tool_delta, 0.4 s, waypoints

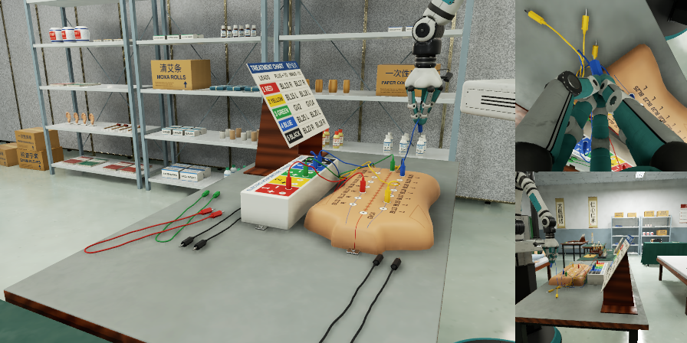R 488 192 1254, 1 100 1, -50 1 -86, 1, tips 0 -9 146, 7 -2 151, 5 7 151, -6 6 149, -7 -3 151. Base. Camera 395, 0 27 96, 100 1 0

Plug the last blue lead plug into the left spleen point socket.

R504615500499500474517t500513492i474509484m483476482r516480484l526510484 B500500500
